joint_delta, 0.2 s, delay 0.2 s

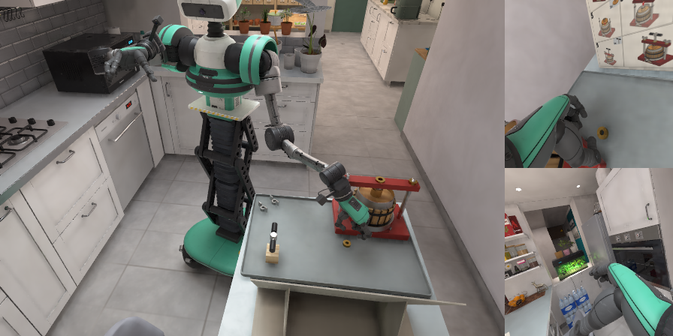R joints 84 39 -65 131 -157 82 -52, 468 16 516, 59 68 -44, 81 -49 32, 96, tips 15 -12 123, 21 106 124, 4 106 125, -13 107 122, -28 104 102. L joints 18 20 50 76 -18 -70 27, 336 704 56, -1 0 -100, -19 -98 0, 23, tips 16 -20 106, 17 -74 107, 6 -44 74, -10 -41 66, -21 -39 60. Torso joints 454. Base. Camera 1086 733 826, -71 -37 -59, -46 89 0

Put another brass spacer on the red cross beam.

Rt500500500 L495493504456491551529499t500500500m500500500r500500499l500500500 B500500500
